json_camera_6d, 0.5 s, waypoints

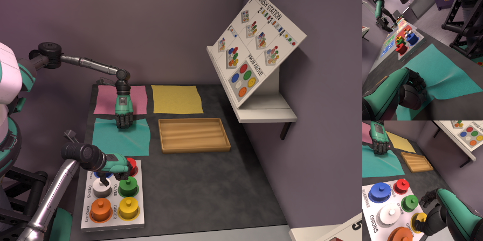R -213 186 950, -9 76 64, 77 -35 53, 40, tips 15 20 124, 23 75 126, 6 75 125, -10 40 66, -21 39 59. L -275 16 1356, -9 76 64, -11 -65 76, 4, tips 17 -44 119, 21 -65 124, 4 -61 123, -13 -65 122, -27 -67 109. Base. Camera 1694, 10 -77 -64
{"right": {"position": [-0.213, 0.186, 0.950], "rotation": [-0.625, -0.545, 0.558, 0.775, -0.347, 0.529], "gripper": 0.040, "thumb": [0.015, 0.020, 0.124], "index": [0.023, 0.075, 0.126], "middle": [0.006, 0.075, 0.125], "ring": [-0.010, 0.040, 0.066], "little": [-0.021, 0.039, 0.059]}, "left": {"position": [-0.275, 0.016, 1.356], "rotation": [-0.990, 0.007, -0.143, -0.114, -0.646, 0.755], "gripper": 0.004, "thumb": [0.017, -0.044, 0.119], "index": [0.021, -0.065, 0.124], "middle": [0.004, -0.061, 0.123], "ring": [-0.013, -0.065, 0.122], "little": [-0.027, -0.067, 0.109]}, "base": [0.000, 0.000, 0.000]}

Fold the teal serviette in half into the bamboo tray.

{"right": {"position": [-0.213, 0.186, 0.951], "rotation": [-0.625, -0.545, 0.558, 0.774, -0.347, 0.529], "gripper": 0.040, "thumb": [0.015, 0.020, 0.124], "index": [0.023, 0.075, 0.126], "middle": [0.006, 0.075, 0.125], "ring": [-0.010, 0.040, 0.067], "little": [-0.021, 0.039, 0.059]}, "left": {"position": [-0.276, 0.015, 1.358], "rotation": [-0.990, 0.006, -0.142, -0.112, -0.649, 0.752], "gripper": 0.000, "thumb": [0.017, -0.050, 0.118], "index": [0.020, -0.056, 0.122], "middle": [0.004, -0.055, 0.123], "ring": [-0.013, -0.057, 0.122], "little": [-0.028, -0.060, 0.109]}, "base": [0.000, 0.000, 0.000]}
